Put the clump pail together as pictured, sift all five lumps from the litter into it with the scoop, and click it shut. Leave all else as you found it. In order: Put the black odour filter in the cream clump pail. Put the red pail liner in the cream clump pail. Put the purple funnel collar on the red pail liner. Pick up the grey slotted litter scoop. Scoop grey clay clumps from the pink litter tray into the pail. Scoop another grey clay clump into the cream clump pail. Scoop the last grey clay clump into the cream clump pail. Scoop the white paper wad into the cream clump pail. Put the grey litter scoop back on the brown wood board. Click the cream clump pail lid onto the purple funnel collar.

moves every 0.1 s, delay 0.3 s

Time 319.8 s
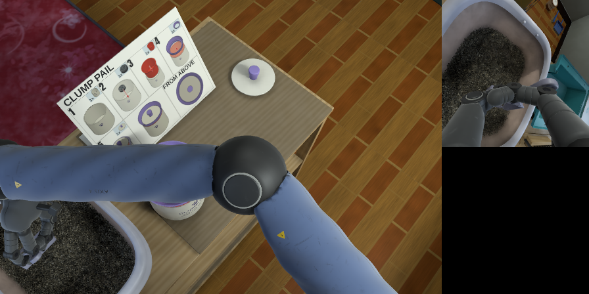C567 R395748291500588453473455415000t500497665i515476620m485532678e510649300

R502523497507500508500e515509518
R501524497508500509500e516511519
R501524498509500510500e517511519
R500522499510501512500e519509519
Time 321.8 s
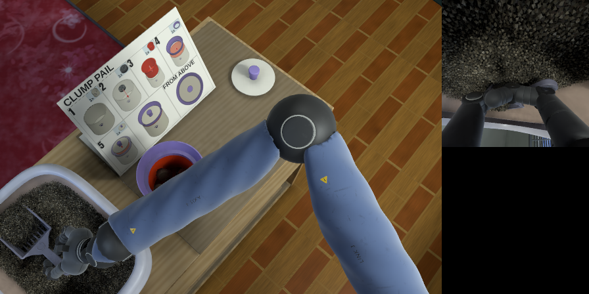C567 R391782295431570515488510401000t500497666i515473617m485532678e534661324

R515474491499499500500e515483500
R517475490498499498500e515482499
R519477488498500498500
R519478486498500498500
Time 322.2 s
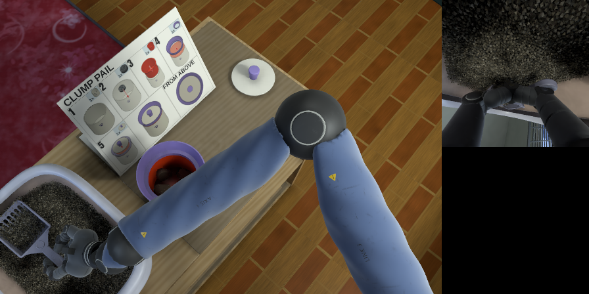C567 R395774294428567517488511401000t500497666i515473618m485532678e539655324

R520479485498500497500i500503501
R521479485498500497500i500504502e515482497
R520480485498500497500i500506503
R513487490i500505503
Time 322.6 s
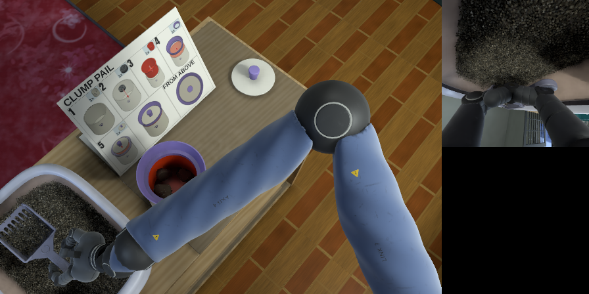C567 R402766289430570515488509401000t500497666i515473618m485532678e544649323

Ri500503503
Ri500500502
hold
hold
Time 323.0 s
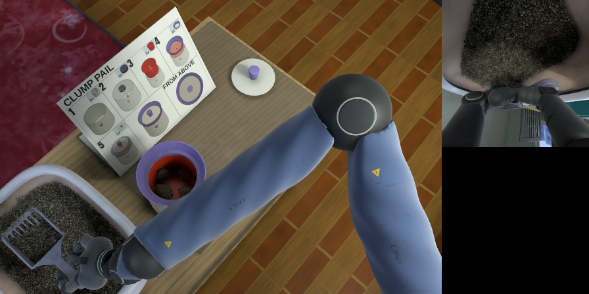C567 R409760285432572513488507401000t500497665i515478620m485532678e550642321

hold
R501498498
R501498498
hold
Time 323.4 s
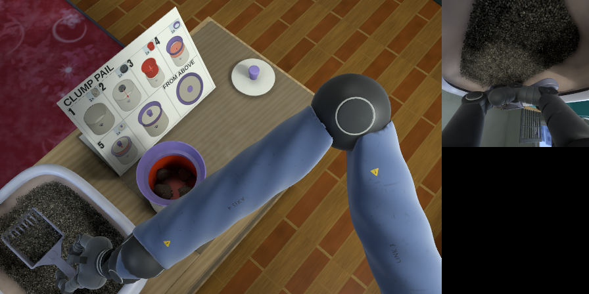C567 R409760285432572513488507401000t500497665i515477621m485532678e550642321

R500498499
hold
hold
hold
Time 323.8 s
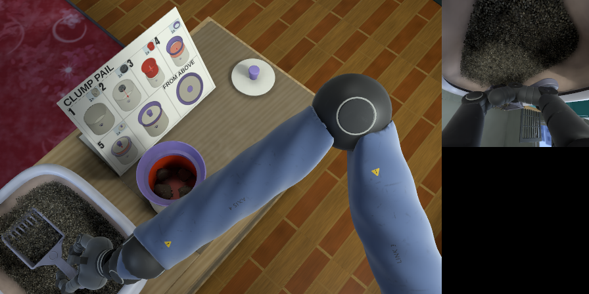C567 R409760285432572513488507401000t500497665i515477621m485532678e550642321

hold
R494499491
R491499488
R506499505e508502505
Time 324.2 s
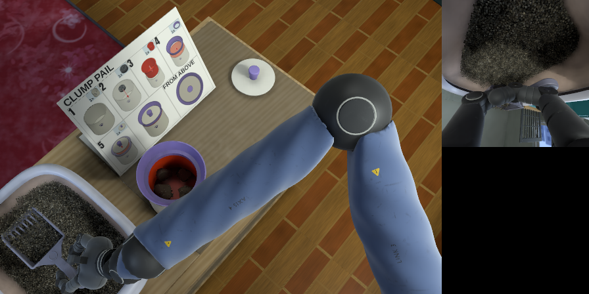C567 R409760285432572513488507401000t500497665i515477621m485532678e550642321

R521498523e529503514
R504497502e504502503
R479499472499500499500e469500486
R494500488498500496500e492500497
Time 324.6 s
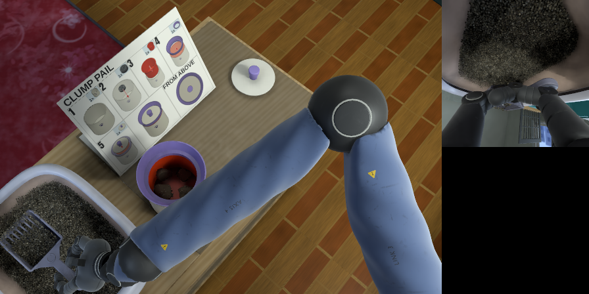C567 R409760286433573513488507401000t500497665i515477621m485532678e549642321

R528500525497500495500e538504518
R520497514495500496500e522503511
R483498469494500495500e468499485
R482501472495500493500e472499488
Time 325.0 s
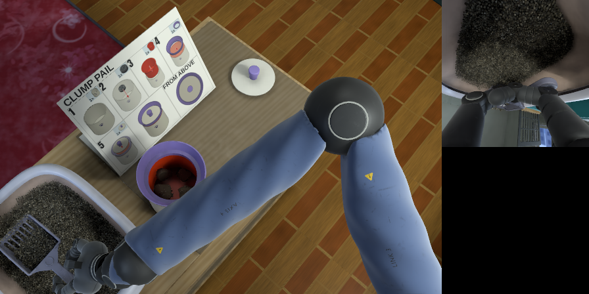C567 R412760287436576511488505401000t500497665i515477621m485532678e554641323

R519501516496500493500i500497497e525503513
R529498528497500496500i500494495e535505518
R494497487e486502495
R475499468i500494495e465500485
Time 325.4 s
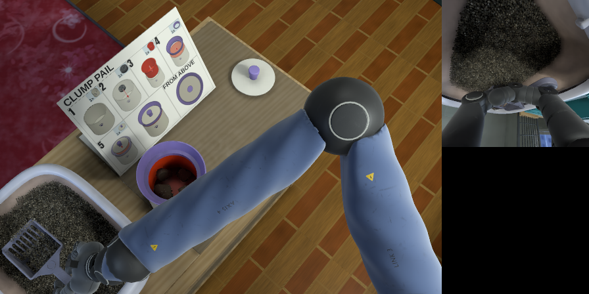C567 R409761281442581506488499401000t500497665i515477621m485532678e546640319

R503500504i500497498e508502505
R525498530501500502500i500500499e538505519
R501497504503500506500e503504503
R466498467507500508500e458501482
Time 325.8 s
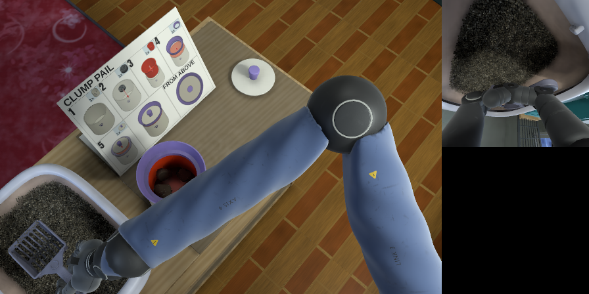C567 R409761280444582504488497401000t500497665i515472617m485532678e547640319

R479499487509500509500e483503495
R516498531509500510500e534509520
R514496525507500509500e524509516
R478498479504500506500e468504488
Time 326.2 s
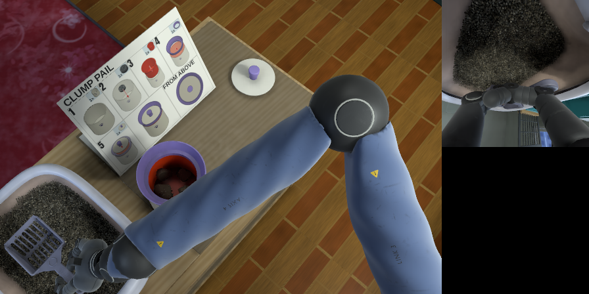C567 R407760280437577508489502401000t500497665i515473617m485532678e547641319

R469500468503500503500e460501483
R504500506e512504508
R531498532500500500500e544506523
R511498501495500496500e506501503
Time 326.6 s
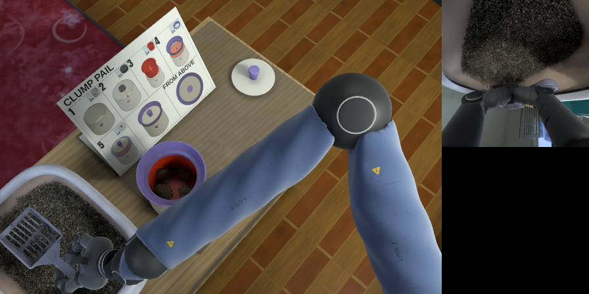C567 R405759282430570514489509401000t500497665i515473617m485532678e548642321

R480500461491500490500e463496481
R493499478489500486500e485496491
R530496524488500485500e537500516
R530491527489500487500
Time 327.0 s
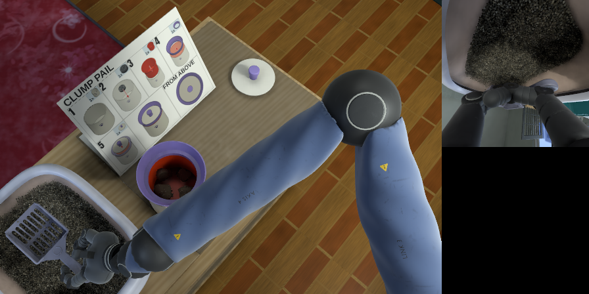C567 R408760282434574511489504401000t500497665i515473617m485532678e547641320

R489490484491500490500
R471493469495499493500
R503499505500500498500e508501504
R528502530504500504500e537503518
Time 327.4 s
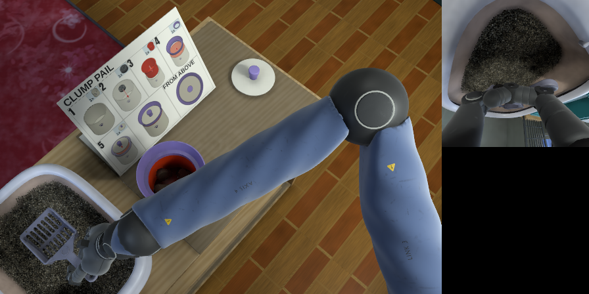C567 R413758284448585498488491401000t500497665i515473617m485532678e550640321

R504504499507500510500e503504504
R472507466511500513500e463504486
R485506491513500514500e489506499
R514500528511500513500e532509519
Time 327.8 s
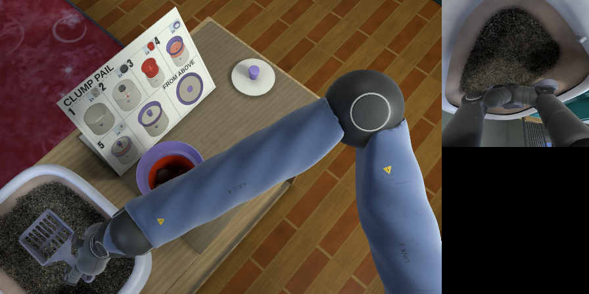C567 R414758286444583501489494401000t500497665i515473617m485532678e553640322

R507496514506501508500e513507510
R484498479501500502500e474503490
R486501477497500496500e479499490
R507501498494500492500
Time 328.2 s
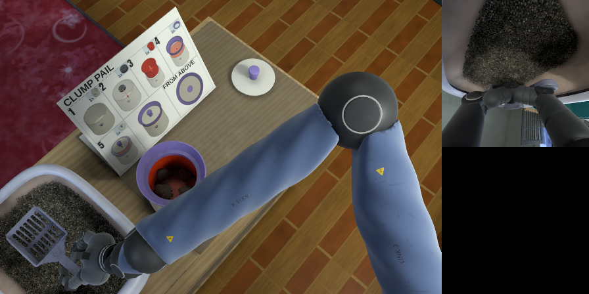C567 R412759287432572513488506401000t500497665i515473617m485532678e553642323

R516498509
hold
hold
R498500497500500499500
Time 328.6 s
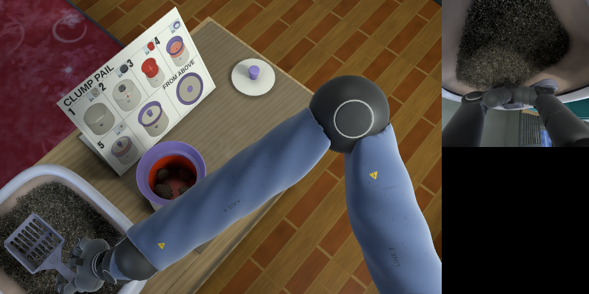C567 R411760284437578509488502401000t500497665i515473617m485532678e551641321

hold
hold
hold
R500498499
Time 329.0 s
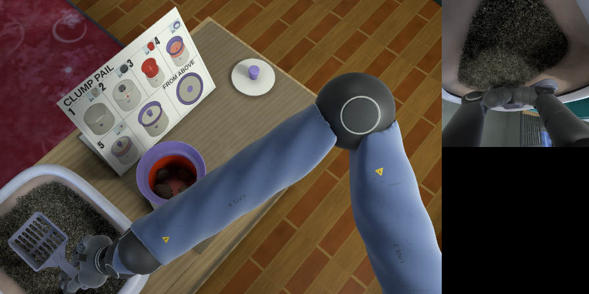C567 R411760284438578508489501401000t500497665i515473617m485532678e551641321

R500499499
R499499500
hold
R500499499
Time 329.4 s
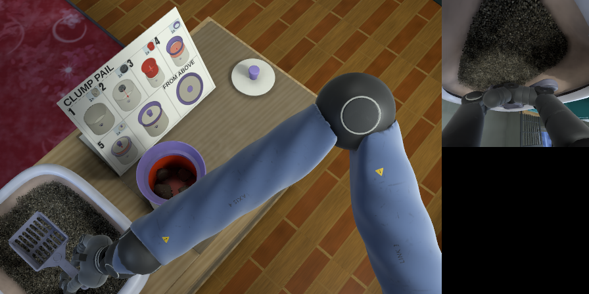C567 R411760284438578508489501401000t500497665i515473617m485532678e551641321

hold
hold
hold
hold
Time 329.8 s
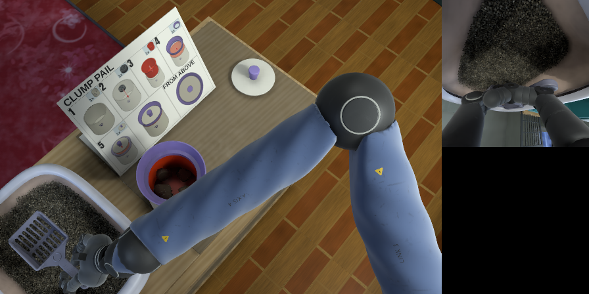C567 R411760284438578508489501401000t500497665i515473617m485532678e551641321

hold
hold
hold
hold
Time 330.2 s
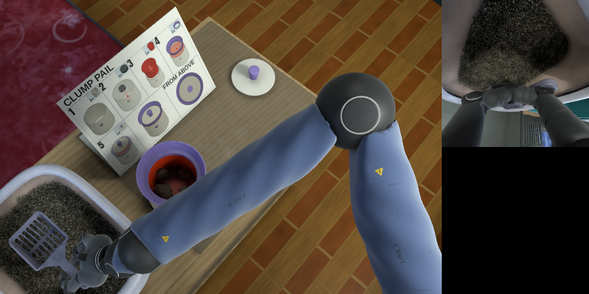C567 R411760284438578508489501401000t500497665i515473617m485532678e551641321

hold
hold
hold
hold
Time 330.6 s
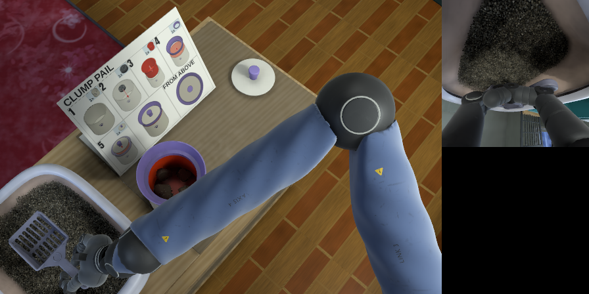C567 R411760284438578508489501401000t500497665i515473617m485532678e551641321

hold
R502492501494503496500
R504485503489505491500
R505482504486506489500e506495500
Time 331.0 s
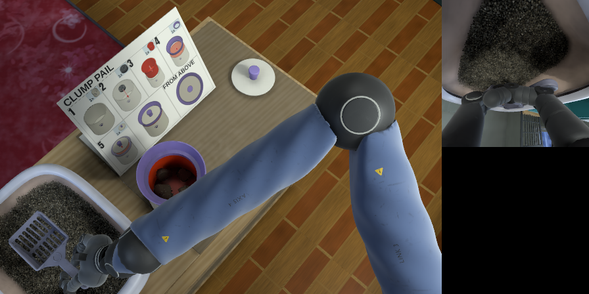C567 R411760284438578508489501401000t500497665i515473617m485532678e551641321

R504482503486506489500
R504482504486507489500
R505482504486507488500
R505483504486506488500
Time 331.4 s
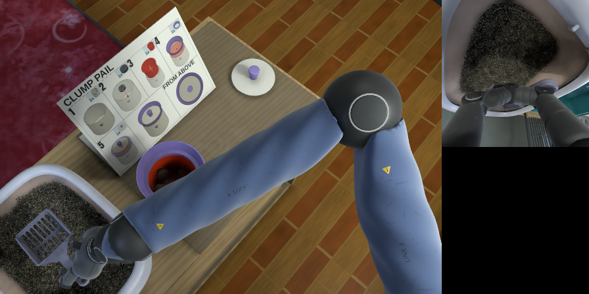C567 R413756286448585499481488403000t500497665i515473617m485532678e553640321

R504483503486506489500
R504483504486506489500e497505501
R505483504486506489500e495505501
R505483503486506489500e494506501
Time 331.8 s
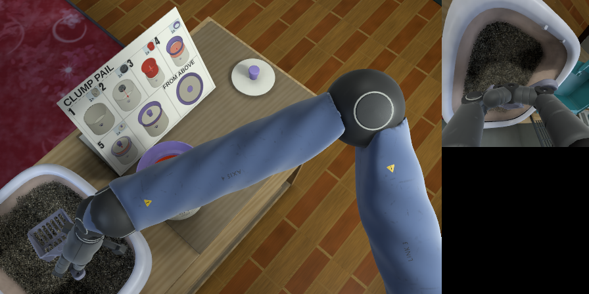C567 R415749287461591486468472409000t500497665i515473617m485532678e554639322

R505484504486507488500e492508502
R504484504485507488500e491509502
R504484504486506489500
R504487504487506490500
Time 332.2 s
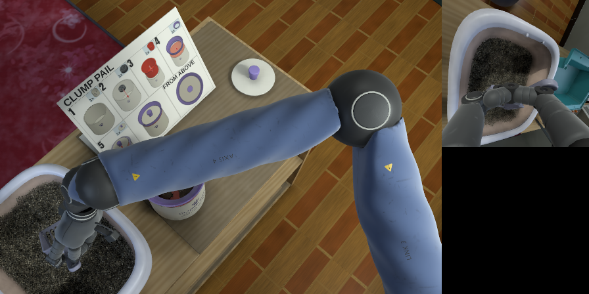C567 R418741289474591468453459422000t500497665i515473617m485532678e553642323

R504491504488506490500
R503500504490505492500
R502510503494505495500
R500522503498504498500
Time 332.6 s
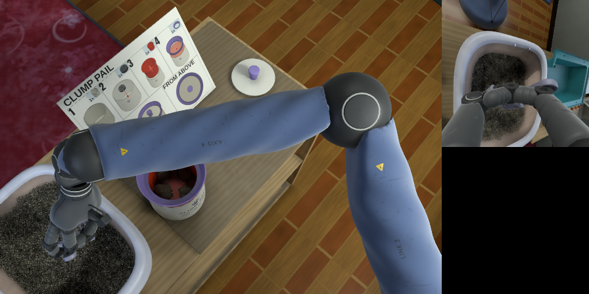C567 R420736291483587453440453436000t500497665i515473617m485532678e550645324

R499529503502503500500
R497530500504502501500
R496526498505502502500e498509503
R495522497506501503500e497506501
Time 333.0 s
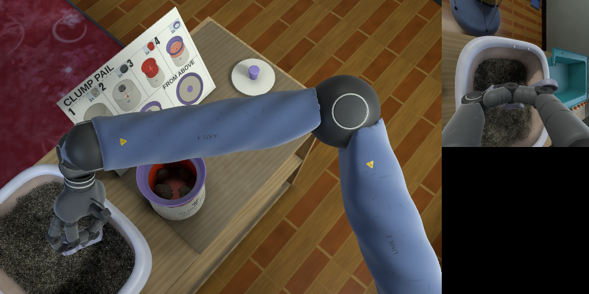C567 R420744293484585450434453441000t500497665i515473617m485532678e549652327

R495520497507500503500
R494520497508500503500
R493520499509500504500
R490518500511500505500
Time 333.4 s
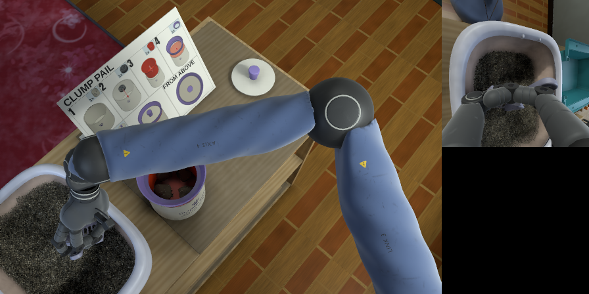C567 R418755293481588457435456438000t500497665i515473617m485532678e548655328

R486516501513501506500
R484514501514500506500
R484515503514499506500e486493490
R485515506514497506500e486495491
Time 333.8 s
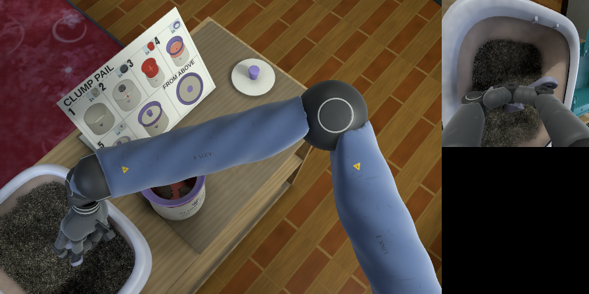C567 R414763294475592471437461432000t500497665i515473617m485532678e545655326

R487515509513494506500e487499493
R487515511511491505500
R488513513510489505500
R489512511511488506500
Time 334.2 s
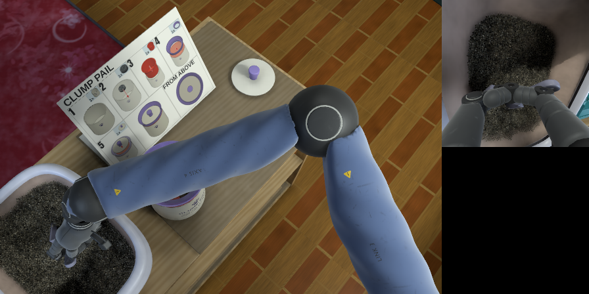C567 R408770296469594487444470422000t500498664i515473617m485532678e540652323

R491511508512489508500i500503502
R494509502513494509500i500505503
R497507498514498510500i500506505e500497499
R498508496516500512500i500506505e498496497
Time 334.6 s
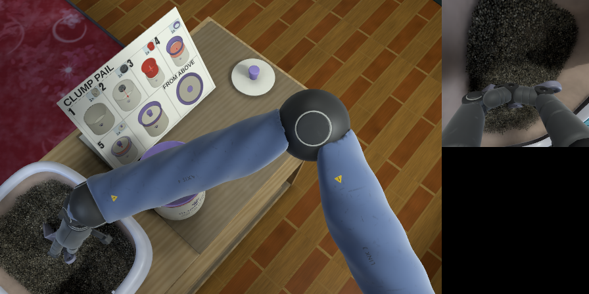C567 R404775301464593494458478412000t500498664i515473617m485533678e537653322

R498509495517501512500i500504505
R499511495516501512500i500501503
R498510497516501512500
R497507500516501512500e486506495
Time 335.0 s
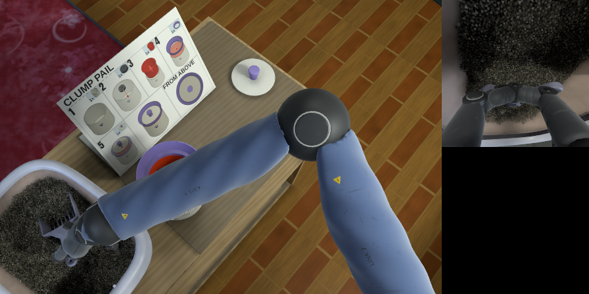C567 R402779301450585513463493407000t500499663i515478621m485534678e536651320

R495502500516501511500e485504493
R494492496511500508500e489498492
R496483490506500505500
R499475486502500502500
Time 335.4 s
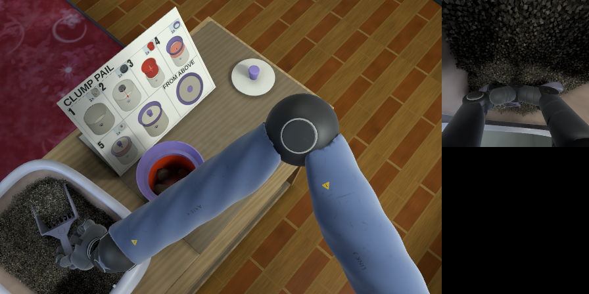C567 R400782302439574529463506407000t500499663i515478623m485533678e533652319

R502474483500499499500
R506474483499496498500e511485498
R511476483498493498500e520485503
R516477484498490498500i500496495e528487509
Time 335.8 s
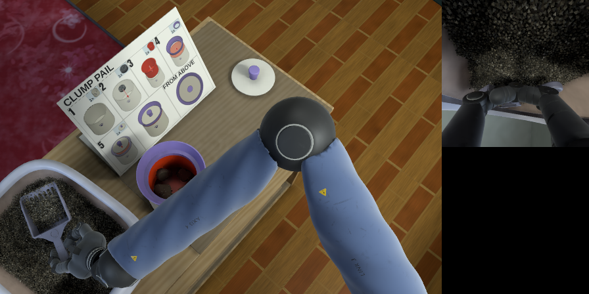C567 R399774298435568534463510408000t500499663i515478623m485533678e531647315

R519478483498488498500i500495493e533490512
R521478483498488498500i500495493e535492513
R520480484498488498500i500495493e533494512
R512486490498492499500t500505497i500497496e522498509
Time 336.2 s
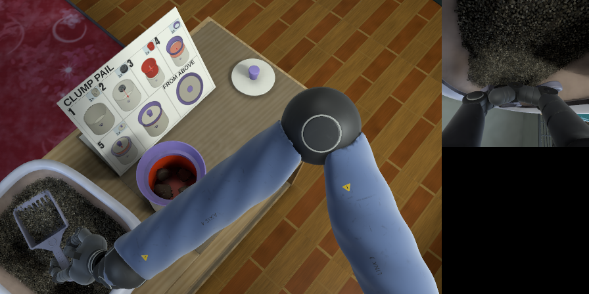C567 R405765291434571523475508404000t500499664i515475619m485533678e541641317

R504495495i500499498m500484495
hold
hold
hold
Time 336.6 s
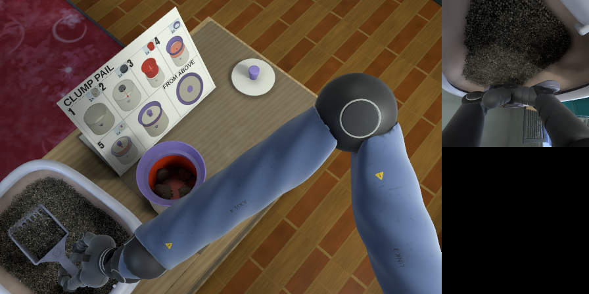C567 R411760286433573514486506401000t500498665i515472616m485532678e550638319

hold
R494498491
R491498488
R506499506e508502505
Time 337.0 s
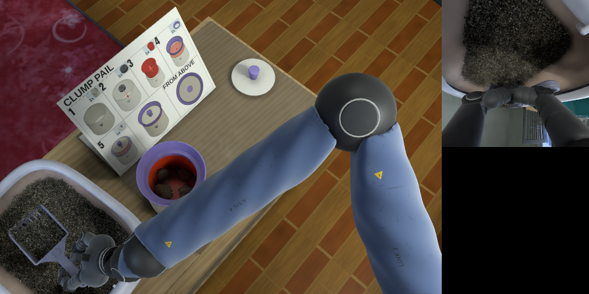C567 R410760286433573514486506401000t500498664i515473616m485532678e550638319

R521498523e528503514
R504497501500500500500e503502503
R479499471499500499500e469501486
R494500488498500497500e492501497
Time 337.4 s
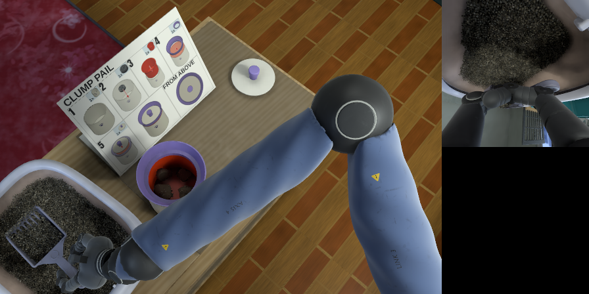C567 R412760289433573514486506401000t500498665i515473616m485532678e553638321

R528500526497500495500e538504518
R521497514495500495500e522502511
R483499469494500495500e468500486
R482500472495500494500e473499488
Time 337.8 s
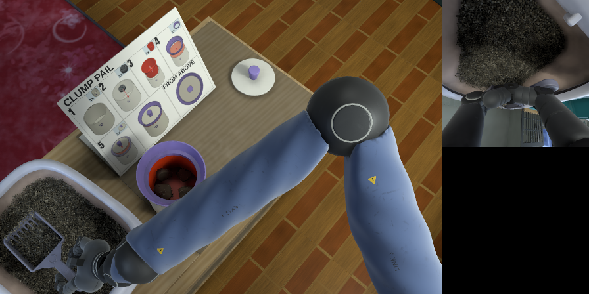C567 R411760286436576513485504401000t500497665i515473616m485532678e547638318

R519501517496500494500i500504505e525504513
R529498528497500496500i500506507
R494497487
R475499468i500505506e465501485
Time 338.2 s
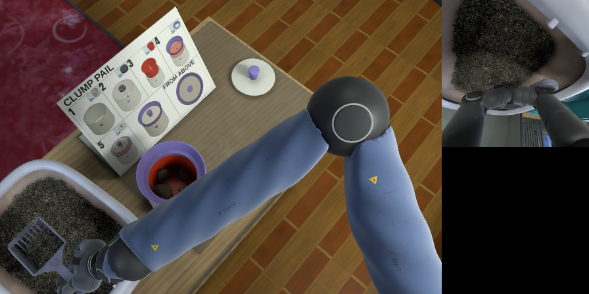C567 R411761283443582507486498401000t500497665i515473616m485532678e546637317

R502501503i500502502e507502504
R525498530501500502500i500498498e536504518
R501496503503500506500e502504503
R467498467507500508500e459501482
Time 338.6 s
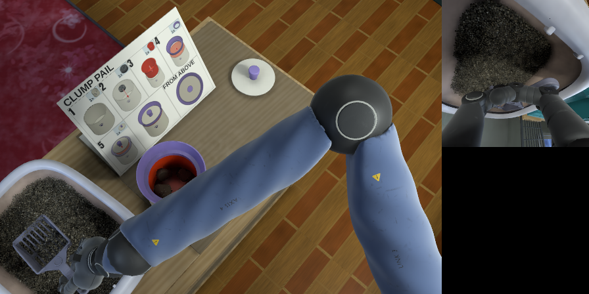C567 R413761284445583505486497401000t500498664i515479624m485532678e550637319

R480500488509500509500e482503494
R515498531509500510500i500497496e533508520
R514496525507500509500i500496495e523509516
R478498478504500506500i500495494e468505488
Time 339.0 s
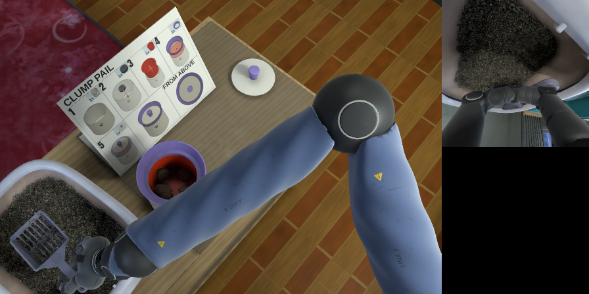C567 R409761283437577511486503401000t500498664i515476621m485532678e547637317

R469500467503500503500
R504500507i500499498
R531498533500500500500i500501501e543505523
R511497501495500496500e505499502
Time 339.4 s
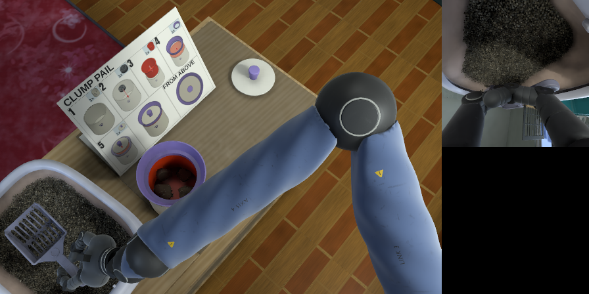C567 R407760284431570515486507401000t500498664i515473617m485532678e549639319

R480499460491500490500e463494480
R493500478489500485500e487497492
R530496525488500484500e537501516
R527490524488500488500e529501513
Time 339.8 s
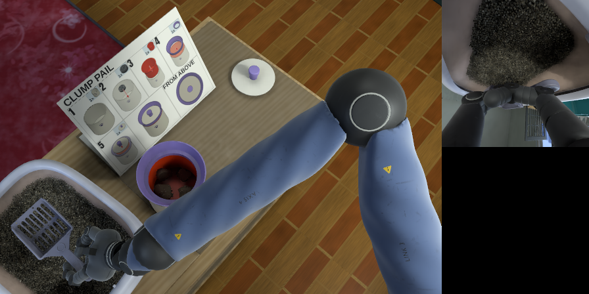C567 R409760284435575512486503401000t500498664i515473618m485532678e547638318

R485489480491499491500e474499488
R474494471496499494500e466499484
R510500512500500498500e515502508
R526502527504501505500
